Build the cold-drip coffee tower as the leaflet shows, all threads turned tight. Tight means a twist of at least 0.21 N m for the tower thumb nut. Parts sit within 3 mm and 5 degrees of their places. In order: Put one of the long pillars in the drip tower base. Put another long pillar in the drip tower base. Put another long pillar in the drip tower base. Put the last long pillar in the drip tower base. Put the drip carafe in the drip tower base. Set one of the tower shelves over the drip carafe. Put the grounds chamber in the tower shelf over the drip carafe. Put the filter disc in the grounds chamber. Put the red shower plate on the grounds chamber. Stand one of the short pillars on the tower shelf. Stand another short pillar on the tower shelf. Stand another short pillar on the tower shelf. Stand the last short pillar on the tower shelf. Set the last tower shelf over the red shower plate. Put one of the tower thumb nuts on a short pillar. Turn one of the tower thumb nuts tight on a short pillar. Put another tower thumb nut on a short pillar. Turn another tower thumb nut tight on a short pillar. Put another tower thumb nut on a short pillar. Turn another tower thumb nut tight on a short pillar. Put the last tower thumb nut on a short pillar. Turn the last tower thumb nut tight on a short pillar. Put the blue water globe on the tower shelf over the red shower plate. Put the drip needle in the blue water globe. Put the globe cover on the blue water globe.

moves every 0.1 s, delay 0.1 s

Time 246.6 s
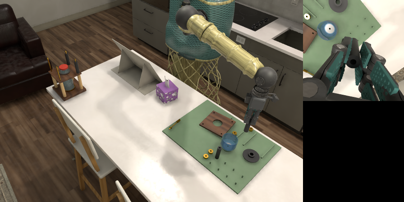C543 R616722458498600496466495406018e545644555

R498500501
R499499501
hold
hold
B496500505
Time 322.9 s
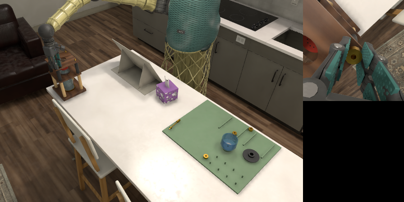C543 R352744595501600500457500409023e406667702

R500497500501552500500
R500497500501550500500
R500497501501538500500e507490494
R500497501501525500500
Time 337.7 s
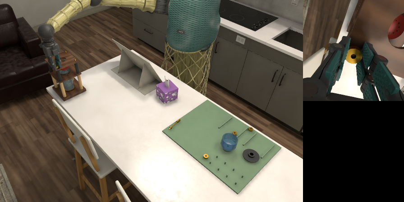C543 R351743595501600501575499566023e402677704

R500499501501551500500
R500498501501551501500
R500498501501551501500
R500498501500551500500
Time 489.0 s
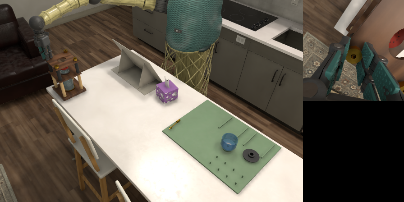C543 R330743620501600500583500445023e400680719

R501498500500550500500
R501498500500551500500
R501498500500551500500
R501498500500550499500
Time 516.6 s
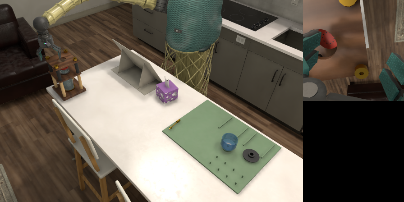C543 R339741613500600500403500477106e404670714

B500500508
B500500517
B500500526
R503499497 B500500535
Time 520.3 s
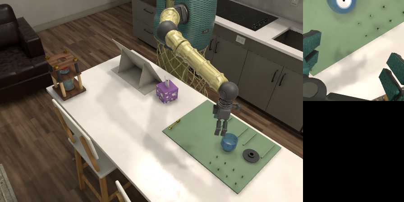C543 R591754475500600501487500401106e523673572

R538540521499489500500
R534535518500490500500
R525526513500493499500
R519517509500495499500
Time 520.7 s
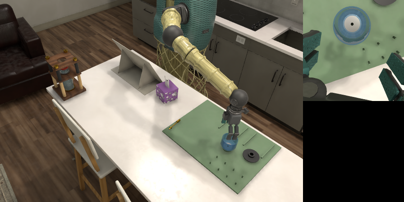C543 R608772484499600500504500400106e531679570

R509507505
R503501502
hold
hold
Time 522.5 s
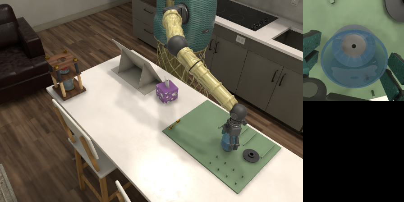C543 R613797486500600500509500400106e537691568

R502499501500500500460
R500499501500500500460
R499500501500500500460
R499500501500500500490
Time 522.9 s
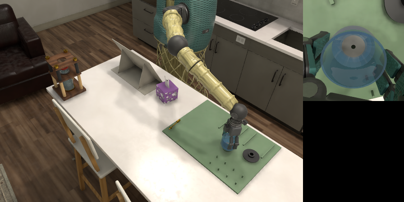C543 R613796486500600500509500400085e537691568

R499500501500500501490
R500500501500500501490
R500500500
hold
hold
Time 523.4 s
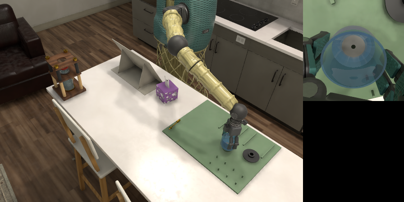C543 R613796487500600500509500400085e537691568

R500500500500500500500
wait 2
R500489501
R498476501
R490460500500501500500
R482452501500502500500
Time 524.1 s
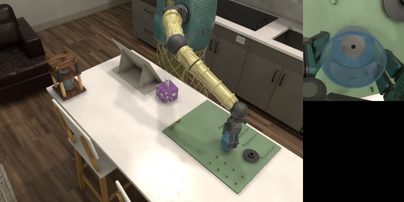C543 R613792486500600500509500400085e536688568

R475448500500503500500
R472448499501503500500
R471449498501503500500
R471449499500503500500
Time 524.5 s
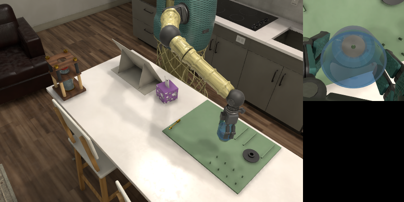C543 R602771486500600500505500400085e525676571

R470448499500503500500
R469447500501504500500
R470448500501504500500
R472450499500503501500
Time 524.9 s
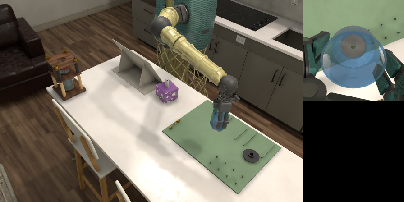C543 R589748485500600500500500400085e513666576

R475454499500502501500
R478460499500502500500
R484471500500502500500
R490481500
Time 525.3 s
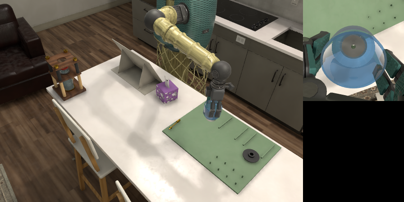C543 R577729484500600500496500400085e505659581

R496490500
hold
hold
R500498501
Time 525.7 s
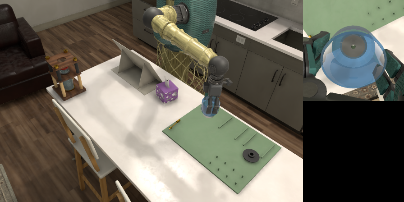C543 R575724484500600500495500400085e504658582

hold
B500500496
B500500487
B500500477
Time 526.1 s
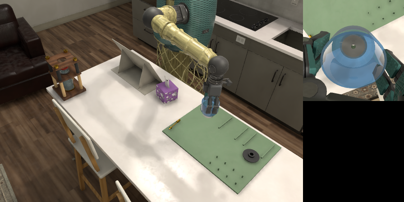C543 R574724484500600500495500400085e503658582

R497498501 B500500469
R497498501500501500500 B500500460
B500500452
R500498502 B500500445
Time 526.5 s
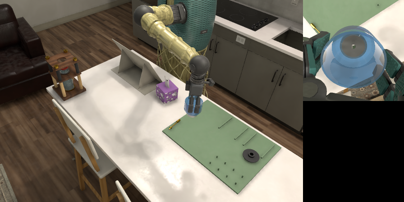C543 R549724486499600500485500401085e489658590

B500500438
R499498502 B500500432
B500500428
B500500425
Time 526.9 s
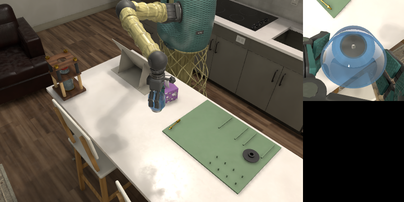C543 R502724496500600501466500406085e462658609

B500500422
B500500420
B500500420
B500500421
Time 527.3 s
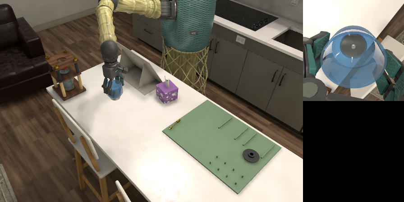C543 R446724521500600501445500417085e434658641

R501498501 B500500423
B500500426
B500500431
B500500436
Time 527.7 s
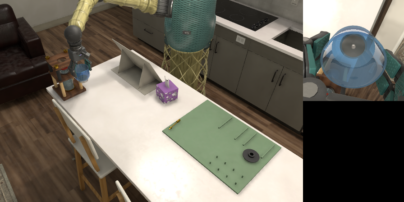C543 R398724559500600501427500432085e415658678

R503498499 B500500441
B500500448
B500500456
R502498499 B500500464
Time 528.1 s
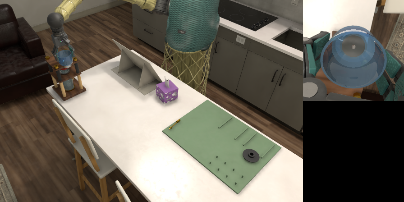C543 R368724594500600500416500446085e406658708

R503498498 B500500473
B500500482
R503498497 B500500492
hold
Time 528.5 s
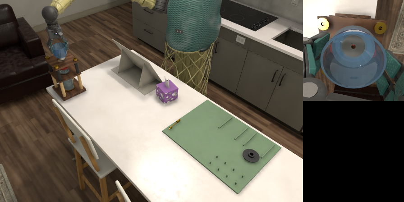C543 R356724613500600500411500454085e404658723

hold
hold
hold
R499503505
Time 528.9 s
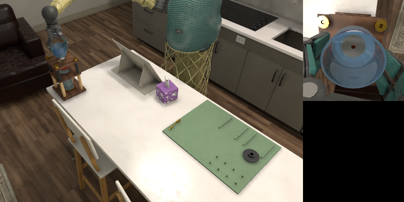C543 R356724613500600501411500454085e404658723

R497507509
R495510512499501500500
R494511513
R496511510500501500500
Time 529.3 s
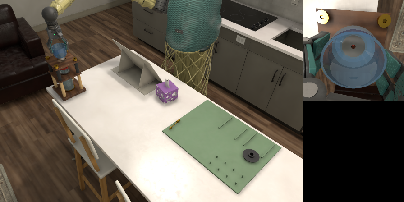C543 R355727616500600500411500455085e403659727

R499508504
R502504500
R502500500
hold
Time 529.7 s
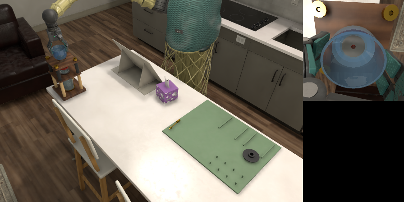C543 R353732619500600500410500456085e402661729

hold
hold
hold
R501504499
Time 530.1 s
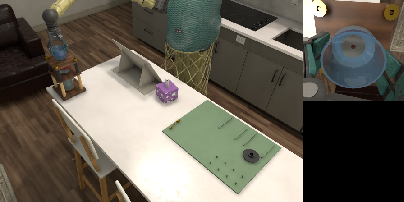C543 R353732619500600500410500456085e402661729

R501511500
R501513500
R501510500
R501505500
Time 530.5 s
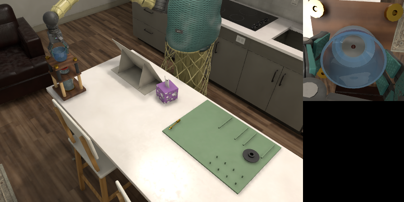C543 R353736619500600500410500456085e401662729

hold
R501499500499500500500
R501499500
hold
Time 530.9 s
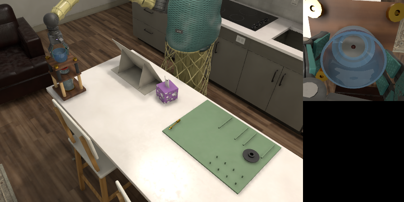C543 R353737619500600500410500456085e401663729

R501500500500500500521
hold
hold
hold
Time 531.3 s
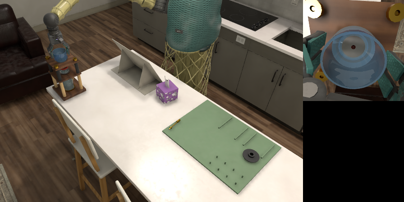C543 R353738619500600500410500456104e401663729

R501498500
R501491500
R501484500
R501482500
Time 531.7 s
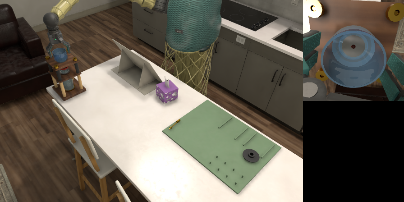C543 R353736619500600499410500456106e401662729

R502486500
R502492499
R501497499
hold
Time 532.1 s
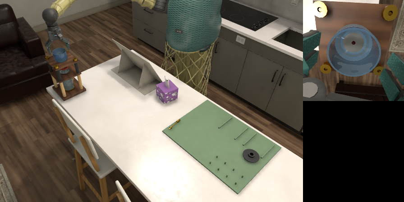C543 R353730619500600499410500456106e402660729

hold
R511492496500491500460
R523485490500481500460
R537482484500470501460
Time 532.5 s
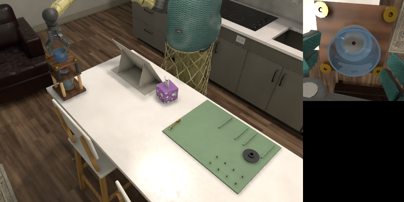C543 R355729618500600499413500451102e402660729

R547486479500461501460
R551498477500458500475
R551512477500457500500
R550520478500456500500
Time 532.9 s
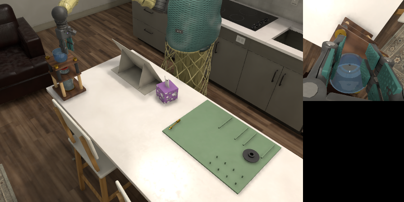C543 R373724610499600499451499413035e404657727

R551521478500456499500
R552520477500456499500
R552520477500457500500
R552520476500457500500
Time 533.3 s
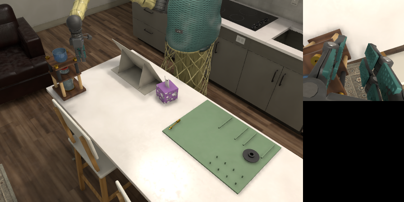C543 R396734600500600500517500401036e405659719

R551521477500456500500e503513476
R551521478499456499500e504513475
R551520478499457499500e506512473
R552520477500456500500
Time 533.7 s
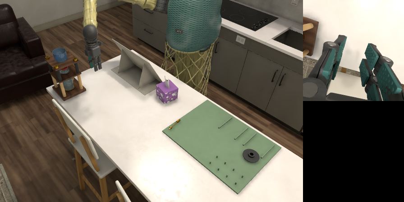C543 R418743590500600500575500434036e407664708

R552521477500456500500
R551521477500457500500
R550520478499457499500
R550520478499456499500
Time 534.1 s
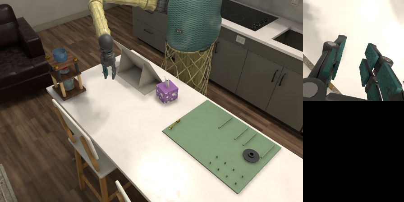C543 R441752579500600501600500495036e412668693

R551520477500456500500
R552520477500456500500
R552521477499456500500
R550520478499456499500
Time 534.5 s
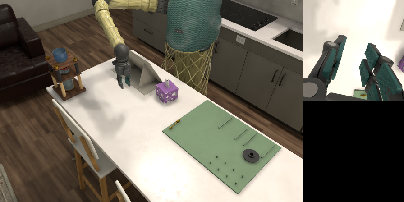C543 R463761569500600501581500559036e419675678

R550520478500456499500
R550521477500457500500
R551521477499457500500
R551520478499456500500
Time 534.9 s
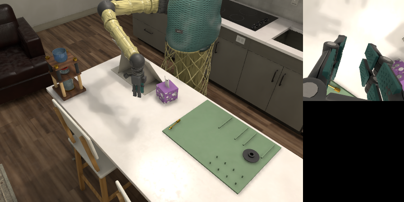C543 R486770559500600501526499596036e430683662

R551520478499456500500
R552521477499460500500
R554522476500464500500
R554522476500471500500
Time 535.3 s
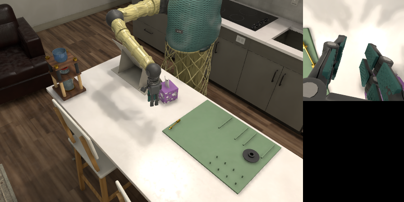C543 R509780549500600501462499593036e445692647

R553521477499479500500
R549519478499484500500
R543517481499487500500
R531512486499491500500
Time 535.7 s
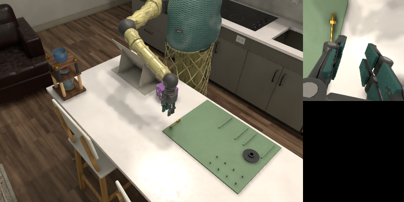C543 R532789539500600501432499573036e466701634

R520508491499495500500
R508503496499498500500
R502501499
hold
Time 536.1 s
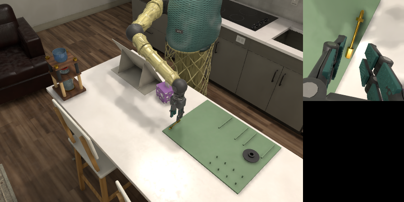C543 R542793534500600501425499566036e475705630

hold
hold
hold
R498500501
hold
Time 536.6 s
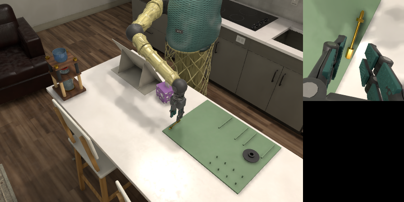C543 R542793534500600500425500566036e475705630

R498500500
hold
hold
hold
R505505504
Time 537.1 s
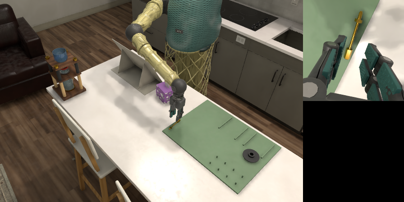C543 R541793534500600500425500566036e475705630

R510511509
R514518513
R516521515500501500500
R515522515
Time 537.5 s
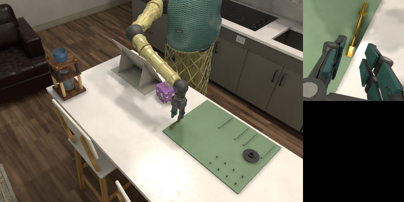C543 R545798537500600500425500566036e475707630

R510520510
R505516505
R502512502
R501507501
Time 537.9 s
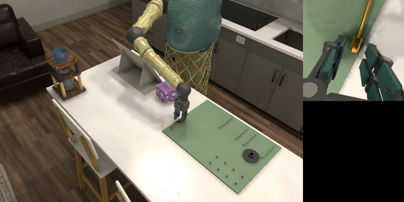C543 R550807542500600500426500567036e476711629

hold
hold
R500501500500500500464
hold
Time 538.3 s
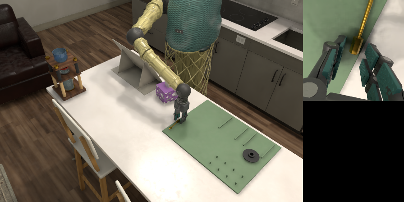C543 R550808542500600500426500567036e476712629

hold
hold
hold
hold
R498488501500501500500
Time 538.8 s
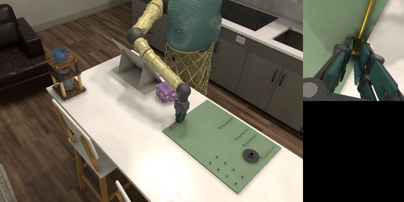C543 R550808542500600500426500567014e476712629

R494475503501504499500
R481468510503512495500
R465469519505522492500
R455470522506527490500
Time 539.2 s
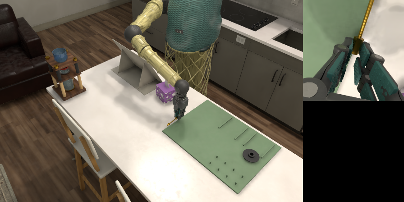C543 R546800544503600502432501573014e470707632

R453473524506528489500
R454473524506529489500
R454472523505529488500
R454472523503529488500
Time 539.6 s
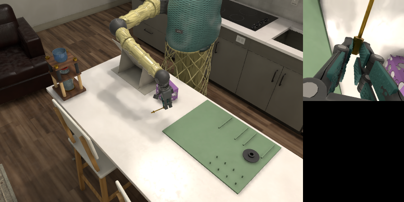C543 R526787554520598504468502595014e445702646

R453473523501529488500
R453473523500529488500
R453472523499529488500
R453473523498528488500
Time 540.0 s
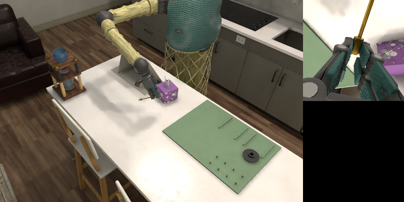C543 R506775564537593493513502599014e421699669

R454473522496528488500
R454473521495528489500e465497565
R454473521494528490500e470494566
R454473522493528491500e475492566
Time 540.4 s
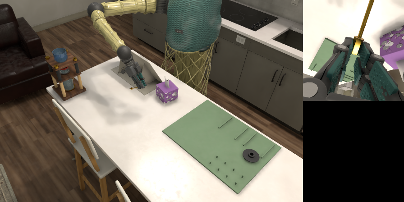C543 R485763574544584470554502584014e403697697

R453473522492529492500e479492567
R453473522491529493500e484491565
R453473522490528495500e489493560
R453473522490528497500e492499556
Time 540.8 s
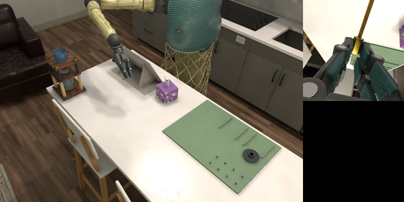C543 R464751584535573441585502552014e394693727

R454473522489529497500
R453474521489529497500
R452473521489529498500
R452473522489529500500e499515536
